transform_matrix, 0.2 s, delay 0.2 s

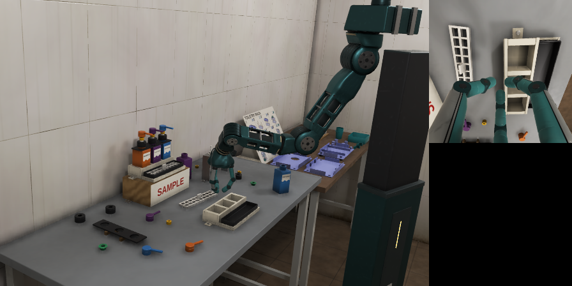R 353 366 83, -1 -1 -100, -99 16 1, 19, tips 0 -19 152, 15 9 151, -15 9 151. Base. Camera -847 1335 702, 76 -59 -28, -60 -80 6
matrix: -0.163 -0.987 -0.008 0.353 -0.987 0.163 -0.005 0.366 0.007 0.007 -1.000 0.083; gripper: 0.019; thumb: 0.000 -0.019 0.152; index: 0.015 0.009 0.151; middle: -0.015 0.009 0.151
base: 0.000 0.000 0.000

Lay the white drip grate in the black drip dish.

matrix: 0.221 -0.975 -0.001 0.439 -0.975 -0.221 0.004 0.386 -0.004 0.000 -1.000 0.063; gripper: 0.024; thumb: 0.000 -0.020 0.152; index: 0.018 0.010 0.152; middle: -0.018 0.010 0.152
